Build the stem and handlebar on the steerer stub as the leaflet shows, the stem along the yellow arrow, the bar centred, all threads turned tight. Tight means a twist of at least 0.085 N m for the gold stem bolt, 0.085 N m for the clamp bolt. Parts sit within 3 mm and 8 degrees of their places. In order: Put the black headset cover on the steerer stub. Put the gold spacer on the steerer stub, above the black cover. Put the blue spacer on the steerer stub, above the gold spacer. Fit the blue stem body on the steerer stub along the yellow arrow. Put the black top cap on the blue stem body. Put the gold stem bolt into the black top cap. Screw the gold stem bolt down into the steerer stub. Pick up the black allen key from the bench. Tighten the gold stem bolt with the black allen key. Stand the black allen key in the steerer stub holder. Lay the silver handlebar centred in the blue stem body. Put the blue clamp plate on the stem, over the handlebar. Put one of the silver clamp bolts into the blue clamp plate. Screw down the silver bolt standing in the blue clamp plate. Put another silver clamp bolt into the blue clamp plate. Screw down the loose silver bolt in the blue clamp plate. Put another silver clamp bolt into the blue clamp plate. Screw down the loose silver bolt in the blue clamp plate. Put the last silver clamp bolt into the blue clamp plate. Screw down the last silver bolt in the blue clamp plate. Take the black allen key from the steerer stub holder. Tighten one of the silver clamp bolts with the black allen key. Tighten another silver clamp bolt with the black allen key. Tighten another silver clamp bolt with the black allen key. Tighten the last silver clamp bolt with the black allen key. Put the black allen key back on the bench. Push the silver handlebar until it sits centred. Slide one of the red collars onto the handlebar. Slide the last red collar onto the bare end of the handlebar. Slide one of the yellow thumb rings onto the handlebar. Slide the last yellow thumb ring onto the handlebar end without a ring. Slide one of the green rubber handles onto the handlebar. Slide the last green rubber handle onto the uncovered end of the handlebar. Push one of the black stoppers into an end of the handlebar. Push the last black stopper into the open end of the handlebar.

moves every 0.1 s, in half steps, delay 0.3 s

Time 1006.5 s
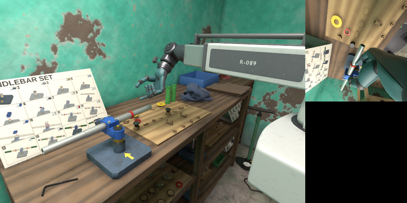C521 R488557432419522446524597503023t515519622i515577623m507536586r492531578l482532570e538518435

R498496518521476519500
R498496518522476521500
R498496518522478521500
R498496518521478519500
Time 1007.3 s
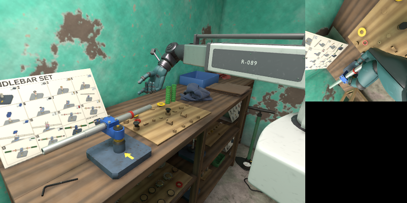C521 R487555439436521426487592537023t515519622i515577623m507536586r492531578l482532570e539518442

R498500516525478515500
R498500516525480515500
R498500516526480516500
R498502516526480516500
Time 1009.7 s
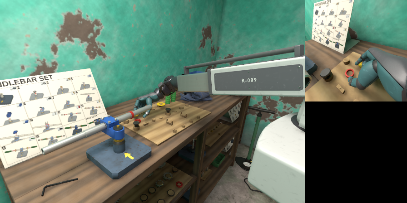C521 R485597458471576442411501545023t515519622i515577623m507536586r492531578l482532570e537554457

R493520484
R492524483
R492522486
R495512491
hold
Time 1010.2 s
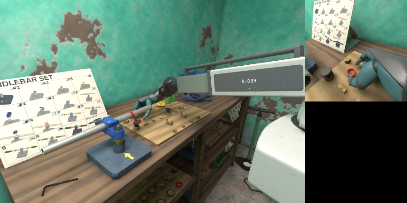C521 R484600456471576442411501545023t515519622i515577623m507536586r492531578l482532570e536557454

hold
Rt499502500i500497500
Rt499504500i500495500
hold
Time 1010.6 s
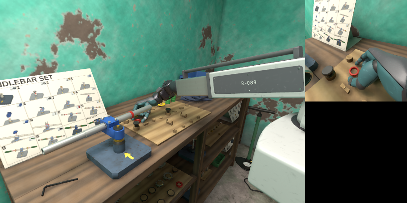C521 R483602454471576442411501545022t516519622i515577623m507536586r492531578l482532570e535558453

Rt499504500
Rt499504500i500497500
hold
Rt498504500
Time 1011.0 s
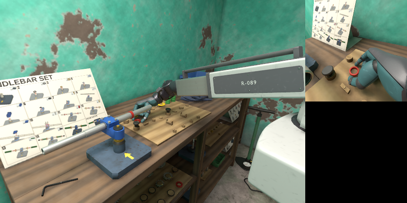C521 R483602454471576442411501545018t516521622i516572623m507536586r492531578l482532570e535558453

Rt498505500i499498500
hold
Rt498505500
Rt498503499i500499500
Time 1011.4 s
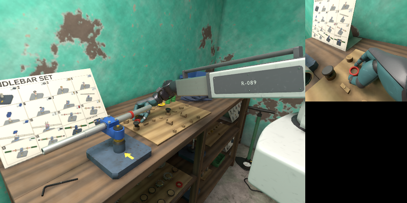C521 R483602454471576442411501545014t517524622i515570623m507536586r492531578l482532570e535558453

Rt499507498i501494499m500500498r500500498l501500499
Rt499510497i502491499m500498496r500499496l502499496
Rm500498496
Rm500498496r500499496l502499496
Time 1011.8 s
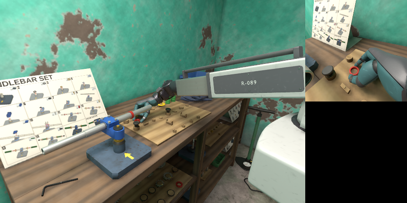C521 R483602454471576442411501545012t517526622i515569623m507536586r492531578l482532570e535558453

Rm500498496r500499496l501499496
Rm500499496r500499496l501499496
Rm500499496r500499496l501499496
Rm500499496r500499496l501500497
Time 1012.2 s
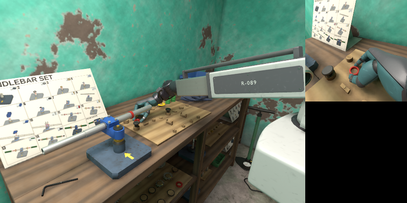C521 R483602454471576442411501545010t517526622i516569623m507534581r492530573l483530564e535558453

Rm500499496r500499496
Rm500499496r500499496l500501498
hold
R501490501m500500497r500500496l500501499
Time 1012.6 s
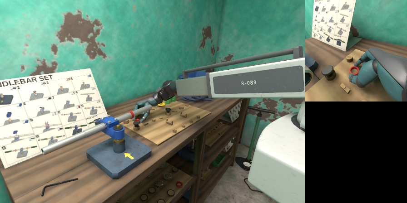C521 R483602454471576442411501545009t517526622i516569623m507532577r492529569l484530560e535558453

R501468501
R495442494500498497500t501506499i500494499m500501498
R486420483499494493500t501504499i499496499m500501501r499501499l500500502
R480408472499492490500i500496499m500501504r499501501l500500504
